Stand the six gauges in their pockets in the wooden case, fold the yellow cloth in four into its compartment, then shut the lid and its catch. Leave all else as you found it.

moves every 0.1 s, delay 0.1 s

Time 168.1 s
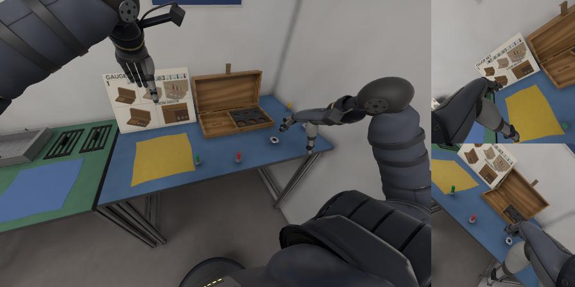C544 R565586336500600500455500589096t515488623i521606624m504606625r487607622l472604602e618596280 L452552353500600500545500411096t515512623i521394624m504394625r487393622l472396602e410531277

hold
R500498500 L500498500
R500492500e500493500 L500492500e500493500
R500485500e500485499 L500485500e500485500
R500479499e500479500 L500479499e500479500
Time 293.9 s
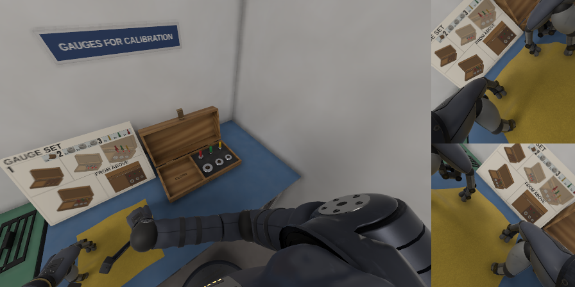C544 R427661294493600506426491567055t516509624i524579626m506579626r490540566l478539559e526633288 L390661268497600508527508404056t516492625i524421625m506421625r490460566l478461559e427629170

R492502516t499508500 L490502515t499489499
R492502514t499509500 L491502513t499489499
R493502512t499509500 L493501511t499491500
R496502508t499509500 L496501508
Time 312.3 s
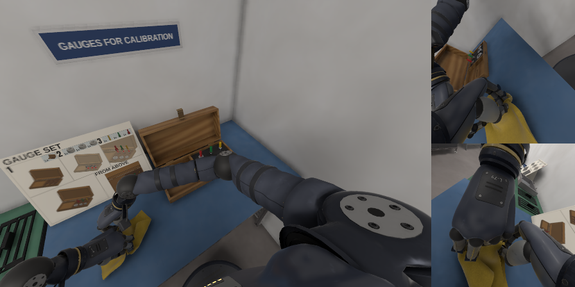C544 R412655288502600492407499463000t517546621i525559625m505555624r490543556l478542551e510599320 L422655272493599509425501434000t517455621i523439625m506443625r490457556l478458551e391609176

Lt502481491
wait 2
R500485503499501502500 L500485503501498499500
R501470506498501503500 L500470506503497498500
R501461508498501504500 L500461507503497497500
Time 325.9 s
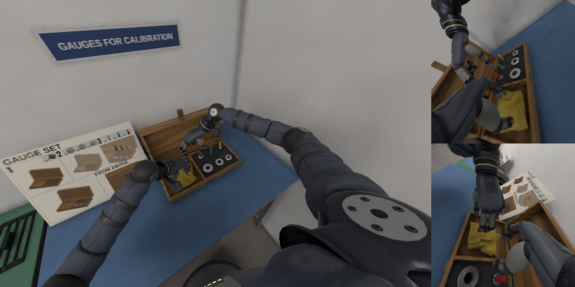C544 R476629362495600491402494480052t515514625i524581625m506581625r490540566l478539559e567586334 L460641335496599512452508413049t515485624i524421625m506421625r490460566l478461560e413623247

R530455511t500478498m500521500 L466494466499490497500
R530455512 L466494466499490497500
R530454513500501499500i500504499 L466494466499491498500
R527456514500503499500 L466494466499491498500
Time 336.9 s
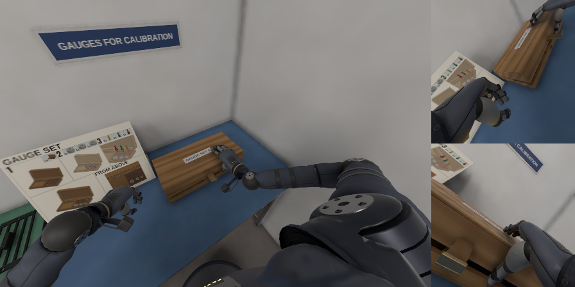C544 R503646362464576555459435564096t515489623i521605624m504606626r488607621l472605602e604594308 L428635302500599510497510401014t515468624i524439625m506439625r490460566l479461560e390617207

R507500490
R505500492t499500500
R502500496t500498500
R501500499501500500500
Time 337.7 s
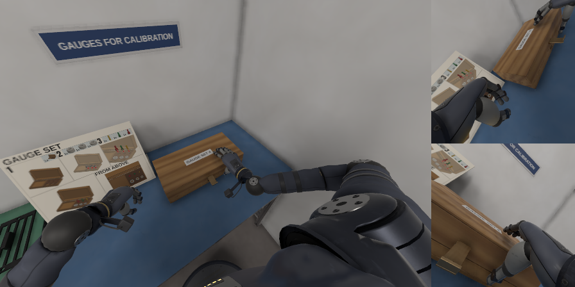C544 R506646359464575556459434563096t515488623i521605624m504606626r488607621l472605602e606593306 L428635302500599510497510401014t515468624i524439625m506439625r490460566l479461560e390617207

R497489493502500502500
R493478485504500503500
R487477479505500503500
R482484477504500502500e492511501
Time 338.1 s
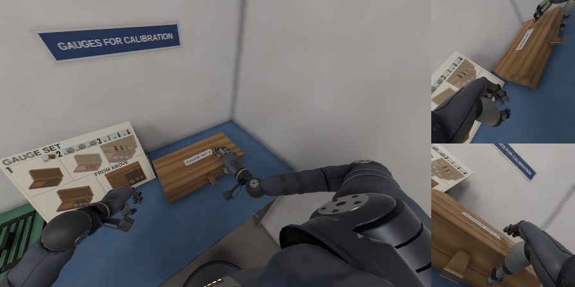C544 R503639354462571559461430560096t515488623i521605624m504606626r488607621l472605602e606594305 L428635302500599510497510401014t515468624i524439625m506439625r490460566l479461560e390617207

R477492476e486517503
R475499478501500501500
R481508485
R490515493
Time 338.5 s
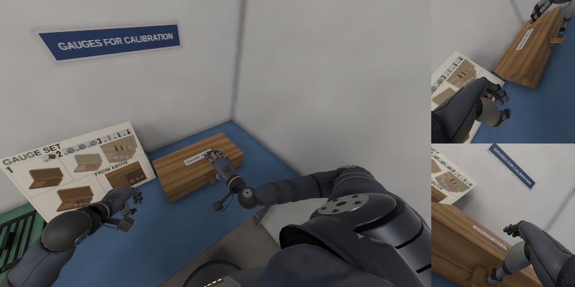C544 R494638345461569561463428558096t515488623i521605624m504606626r488607621l472605602e600602306 L428635302500599510497510401014t515468624i524439625m506439625r490460566l479461560e390617207

R495518500
R497520504
R495518508
R493514510
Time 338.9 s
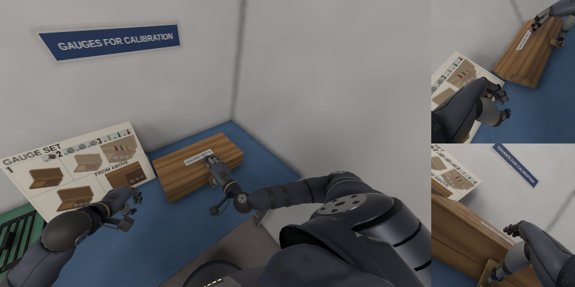C544 R491646346461569561462428558096t515488623i521605624m504606626r488607621l472605602e597607305 L428635302500599510497510401014t515468624i524439625m506439625r490460566l479461560e390617207

R493509510t500499500
R495505509
R497502506
hold
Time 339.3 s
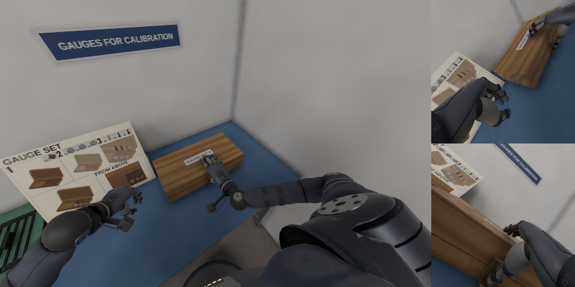C544 R489649350461569561463428558096t515486622i521605624m504606626r488607621l472605602e595608305 L428635302500599510497510401014t515468624i524439625m506439625r490460566l479461560e390617207

Rt500502501
R500501501500500500500t500503501
hold
R500499500
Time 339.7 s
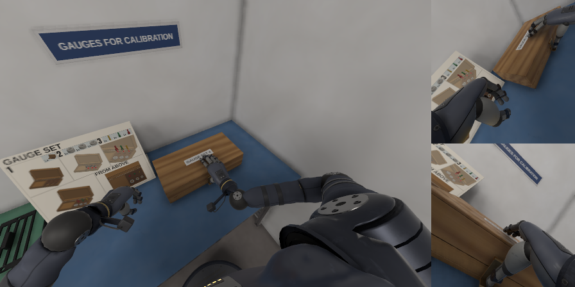C544 R489649350461570560462429559096t515486622i521605624m504606626r488607621l472605602e595608306 L428635302500599510497510401014t515468624i524439625m506439625r490460566l479461560e390617207

R504492494t499504501e504494502
R508484488
R511479485500500500500t500501501
R513478485498499499500t500499500
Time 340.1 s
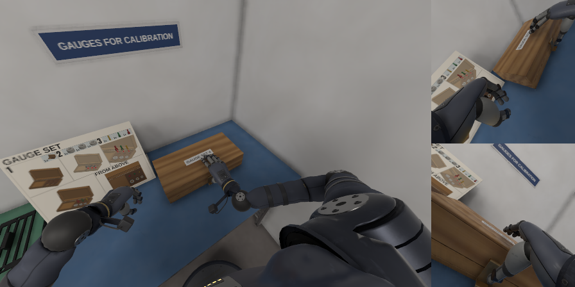C544 R492643345461570560462428559096t515490623i521605624m504606626r488607621l472605602e598605305 L428635302500599510497510401014t515468624i524439625m506439625r490460566l479461560e390617207

R517477489495498496500t500498500
R521477494491497494500
R523476498489497492500
R524476500488497491500
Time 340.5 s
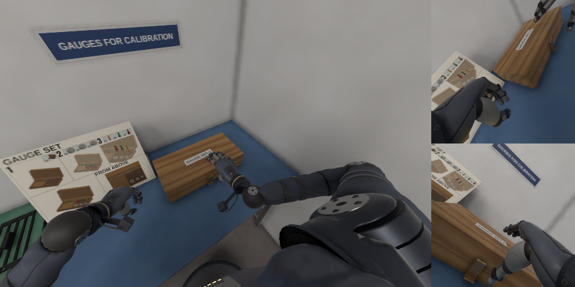C544 R500635342464577552456437564096t515488623i521605624m504606626r488607621l472605602e605595306 L428635302500599510497510401014t515468624i524439625m506439625r490460566l479461560e390617207

R524476500488496491500
R522477499488496492500
R519481499490497493500
R514486500492498495500
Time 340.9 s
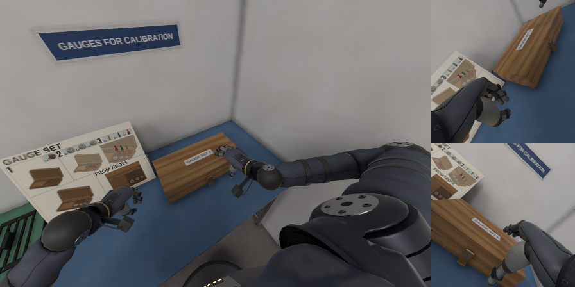C544 R510625341473589536446455571096t515488623i521605624m504606626r488607621l472605602e614575305 L428635302500599510497510401014t515468624i524439625m506439625r490460566l479461560e390617207

R508492500495499497500
hold
hold
hold
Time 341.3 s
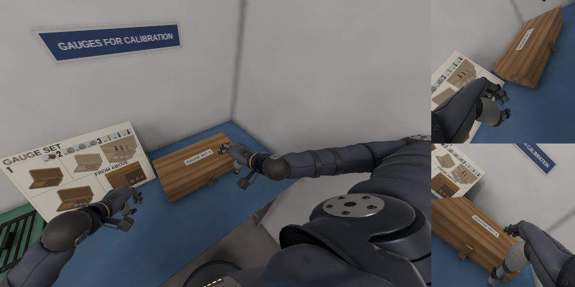C544 R513623341476592531443461572096t515488623i521605624m504606626r488607621l472605602e617567303 L428635302500599510497510401014t515468624i524439625m506439625r490460566l479461560e390617207

hold
hold
hold
hold
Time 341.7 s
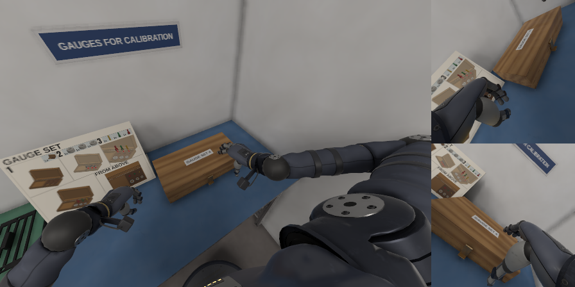C544 R513623341476592531443461572096t515488623i521605624m504606626r488607621l472605602e617568303 L428635302500599510497510401014t515468624i524439625m506439625r490460566l479461560e390617207

hold
hold
hold
hold
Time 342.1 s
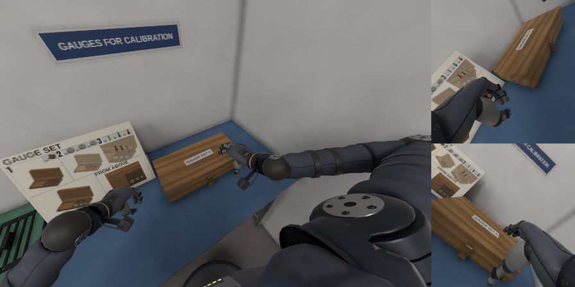C544 R513623341476592531443461572096t515488623i521605624m504606626r488607621l472605602e617568303 L428635302500599510497510401014t515468624i524439625m506439625r490460566l479461560e390617207

done
